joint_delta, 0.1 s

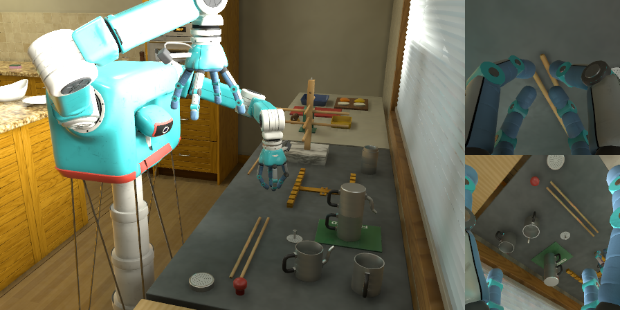R joints 109 80 -74 94 -63 111 133, 409 -348 463, 0 0 -100, 0 100 0, 126, tips 0 -73 123, 72 0 123, 0 72 123, -72 0 123. L joints 66 29 -62 89 -111 93 89, 472 91 113, 4 -1 -100, 93 36 4, 22, tips 0 18 123, 18 0 123, 0 -17 123, -18 0 123. Torso joints 542. Base. Camera 701 -1178 664, -26 91 -33, 96 28 0

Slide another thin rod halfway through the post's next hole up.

L499420492432467495651501t500500500i500500499m500499500r500500500 B500500500
